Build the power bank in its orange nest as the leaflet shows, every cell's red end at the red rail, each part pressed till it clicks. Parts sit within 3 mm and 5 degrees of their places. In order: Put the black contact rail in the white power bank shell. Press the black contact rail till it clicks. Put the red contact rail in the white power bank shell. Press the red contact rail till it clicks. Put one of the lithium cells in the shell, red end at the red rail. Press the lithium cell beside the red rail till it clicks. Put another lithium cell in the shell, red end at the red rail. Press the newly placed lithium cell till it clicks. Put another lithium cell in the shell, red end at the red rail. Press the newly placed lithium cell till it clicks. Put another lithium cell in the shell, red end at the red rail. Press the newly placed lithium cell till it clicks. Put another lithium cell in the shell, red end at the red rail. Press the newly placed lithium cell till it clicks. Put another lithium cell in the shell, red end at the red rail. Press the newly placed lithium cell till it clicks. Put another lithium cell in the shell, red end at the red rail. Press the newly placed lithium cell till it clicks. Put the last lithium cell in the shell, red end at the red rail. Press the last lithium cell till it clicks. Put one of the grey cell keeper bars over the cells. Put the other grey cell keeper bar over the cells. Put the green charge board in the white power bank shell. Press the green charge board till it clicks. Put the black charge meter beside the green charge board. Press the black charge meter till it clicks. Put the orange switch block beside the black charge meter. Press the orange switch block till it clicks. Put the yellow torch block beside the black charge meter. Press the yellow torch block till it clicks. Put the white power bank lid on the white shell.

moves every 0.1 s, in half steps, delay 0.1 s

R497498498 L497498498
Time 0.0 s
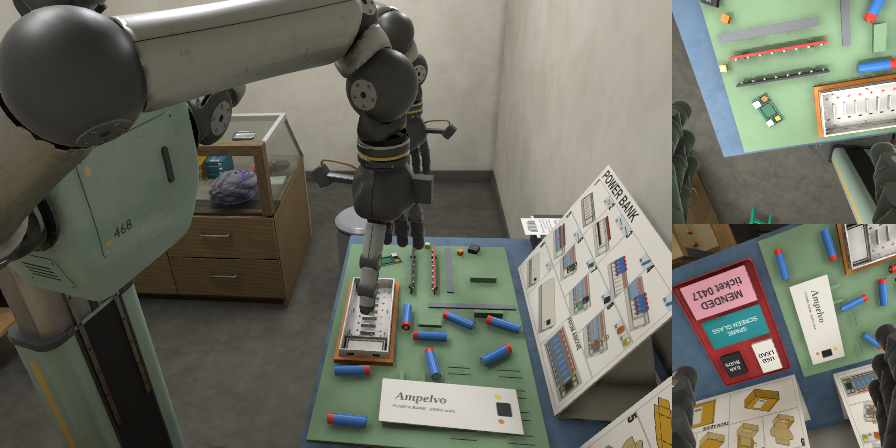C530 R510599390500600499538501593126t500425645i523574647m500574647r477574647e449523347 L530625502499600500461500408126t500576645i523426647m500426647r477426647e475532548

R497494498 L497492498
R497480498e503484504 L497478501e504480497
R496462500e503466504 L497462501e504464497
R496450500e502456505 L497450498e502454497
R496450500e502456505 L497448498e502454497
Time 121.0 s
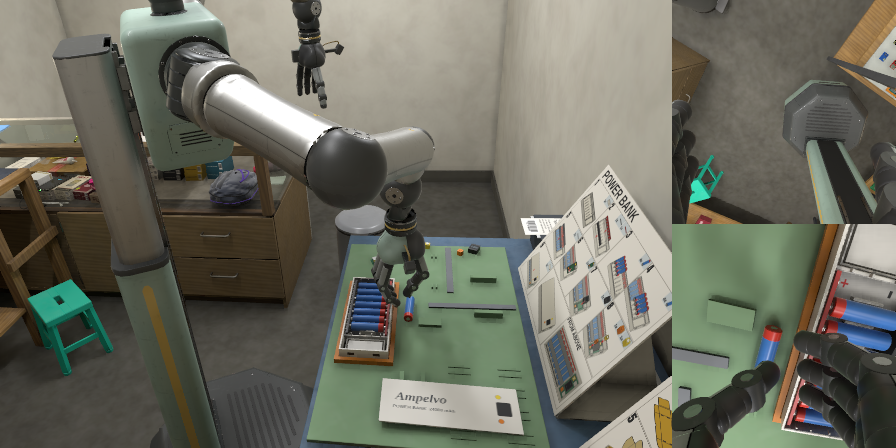C530 R522666462501600500401501484012t500488644i523516646m500518646r477518646e498568398 L478610618499600500533500406126t500576645i523426647m500426647r477426647e415505644

R457498470500422500500t500501500i500499500m500499500r500499500
R457500470500420500500t500505498i500498499m500498499r500498499
R457504470500420500500t500499500i500499500m500497500r500498500
R457508470500424500500t500502500i500498500m500499500
R461510472500428500500t500504498i500497499m500498499r500497499
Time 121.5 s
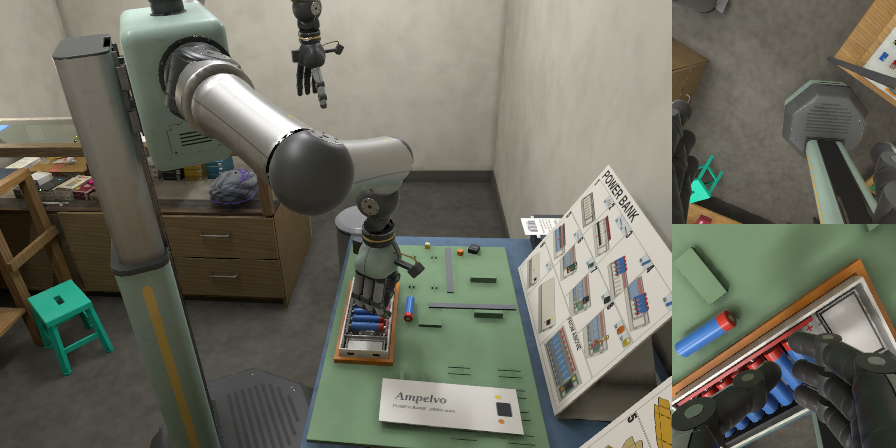C530 R512666454500600500437500422007t500489644i523513646m500514646r477514646e488565390 L478610618499600500533500406126t500576645i523426647m500426647r477426647e415505644

R466508474500434500500t500498501i500499500m500499500r500499500
R474506481500452500500i500501500
R483502489500472500500
R490500494500486500500
hold
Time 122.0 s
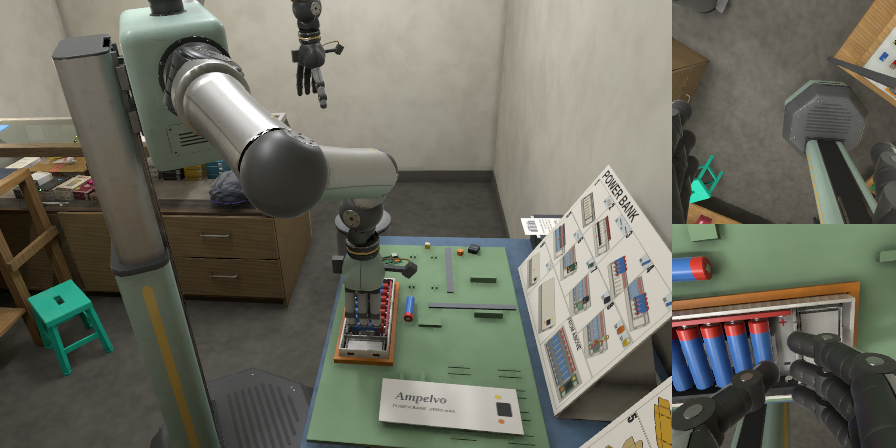C530 R504668448500600500484500401007t500487645i523512646m500512646r477512646e481563386 L478610618499600500533500406126t500576645i523426647m500426647r477426647e415505644

hold
hold
R517496511500528500500t500496500i500503500m500504500r500504500
R534492521499556502500t500492500i500507500m500507500r500507500
R543490526499568502500t500492500i500508500m500508500r500508500
R542492528500570500500e541506525
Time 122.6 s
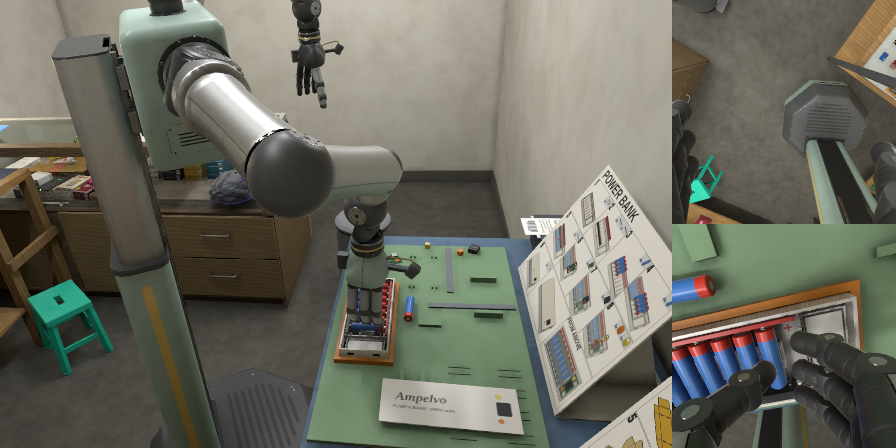C530 R507667450500600500466500406013t500484645i523515646m500515646r477515646e484564387 L478610618499600500533500406126t500576645i523426647m500426647r477426647e415505644

R542494528500568500500
R541496525500568500500
R541500525500570500500
R540502527498570499500
R540506527498568499500
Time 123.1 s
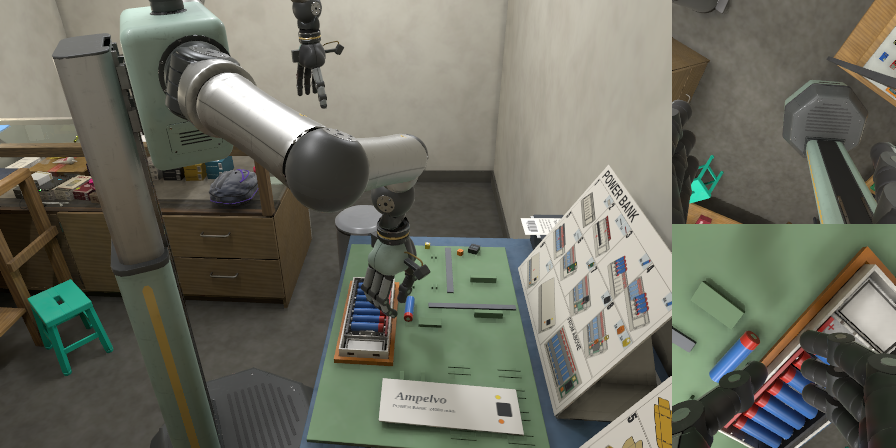C530 R518666456499600500420500441024t500478645i523521646m500520646r477520646e494566394 L478610618499600500533500406126t500576645i523426647m500426647r477426647e415505644

R541508525500566500500
R536508522500560500500e532506529
R531506519500552500500
R522504514501538498500
R511502509500524500500
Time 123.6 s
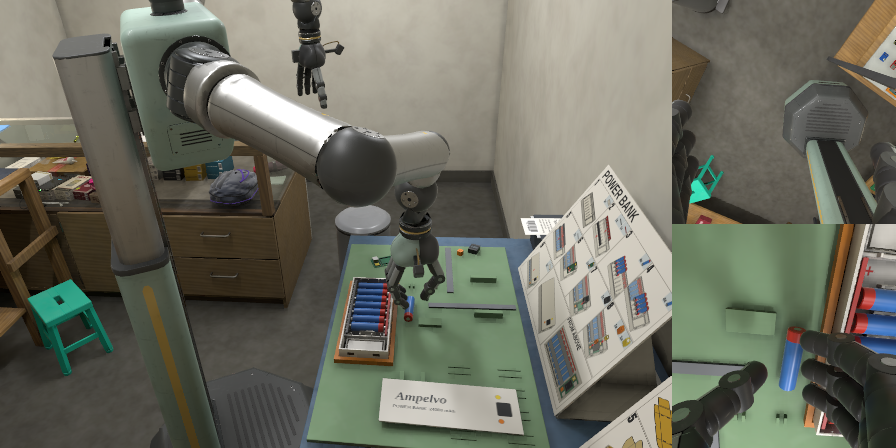C530 R530668464499600500400499501024t500478645i523521646m500520646r477521646e502569401 L479610618499600500533500406126t500576645i523426647m500426647r477426647e415505644

R503500502
hold
R498498499499500497500
hold
R497500501500500500500
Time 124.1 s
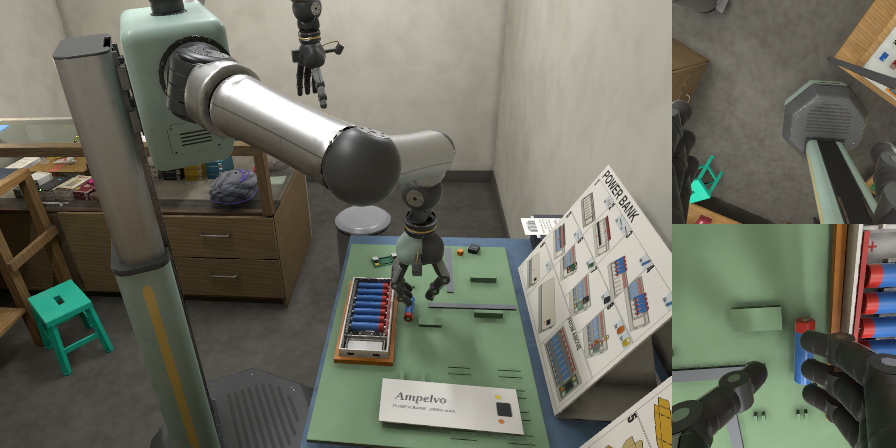C530 R531669465499600500401499512024t500478645i523521646m500520646r477521646e503570403 L478610618499600500533500406126t500576645i523426647m500426647r477426647e415505644

hold
R497500501500502500500
R490512506500508500500
R483526511500514500500
R486530508500512500500
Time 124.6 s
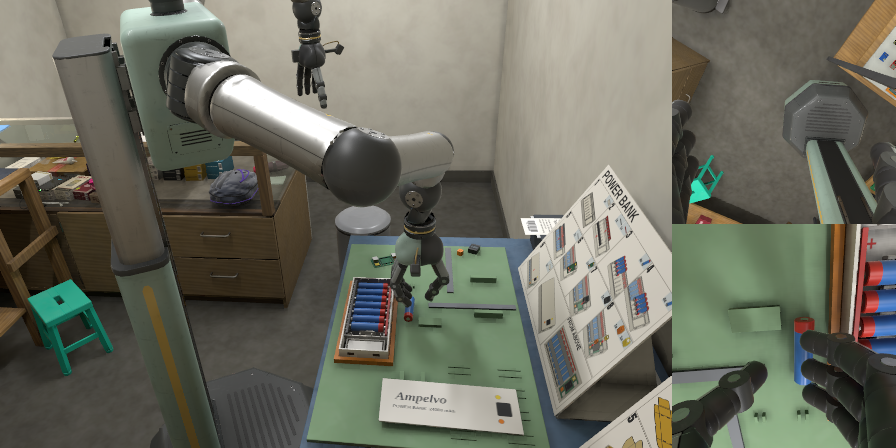C530 R531669465500600500401500513024t500478645i523521646m500520646r477521646e503570403 L478610618499600500533500406126t500576645i523426647m500426647r477426647e415505644

R496522503501504498500
R505512498
R511504497
R514498496
R516500495
